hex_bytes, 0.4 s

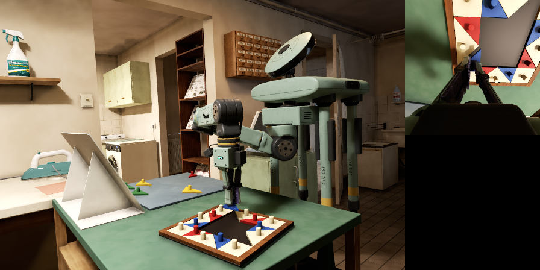R 70 229 757, 0 100 0, -64 0 -76, 9. Base. Camera 294, 0 6 100, 100 5 0

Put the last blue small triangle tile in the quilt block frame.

7F87FA88280080181DFFF800800800
